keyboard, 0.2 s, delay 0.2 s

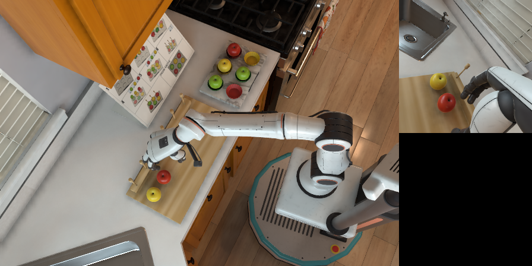R -228 1345 393, 1 100 0, -99 1 -17, 68, tips 21 22 177, 34 111 178, 9 111 178, -14 57 94, -30 55 85. Base. Camera 1460, -8 93 35, 100 8 0

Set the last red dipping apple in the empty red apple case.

> a4 f10 s6 x1
